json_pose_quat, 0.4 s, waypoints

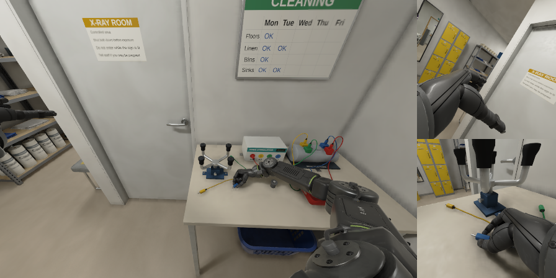R 486 -393 11, -12 63 -76, 98 18 0, 3, tips 14 28 104, 13 49 106, 6 36 63, -8 34 56, -18 33 50. L 578 175 493, 86 -48 -18, -51 -83 -23, 81, tips 13 10 103, 18 -89 104, 3 -89 105, -11 -90 102, -24 -88 86. Base. Head -28 33. Camera 132 -42 604, 74 -39 -55, -47 -88 0
{"right": {"position": [0.486, -0.393, 0.011], "rotation": [0.264, -0.600, -0.723, -0.220], "gripper": 0.003, "thumb": [0.014, 0.028, 0.104], "index": [0.013, 0.049, 0.106], "middle": [0.006, 0.036, 0.063], "ring": [-0.008, 0.034, 0.056], "little": [-0.018, 0.033, 0.050]}, "left": {"position": [0.578, 0.175, 0.493], "rotation": [0.089, 0.716, -0.279, 0.634], "gripper": 0.081, "thumb": [0.013, 0.010, 0.103], "index": [0.018, -0.089, 0.104], "middle": [0.003, -0.089, 0.105], "ring": [-0.011, -0.090, 0.102], "little": [-0.024, -0.088, 0.086]}, "base": [0.000, 0.000, 0.000], "head": [-0.488, 0.575]}

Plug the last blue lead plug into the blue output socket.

{"right": {"position": [0.485, -0.393, 0.010], "rotation": [0.265, -0.600, -0.723, -0.219], "gripper": 0.001, "thumb": [0.014, 0.047, 0.097], "index": [0.016, 0.030, 0.098], "middle": [0.006, 0.036, 0.057], "ring": [-0.008, 0.034, 0.052], "little": [-0.017, 0.034, 0.046]}, "left": {"position": [0.578, 0.174, 0.494]}, "head": [-0.485, 0.578]}
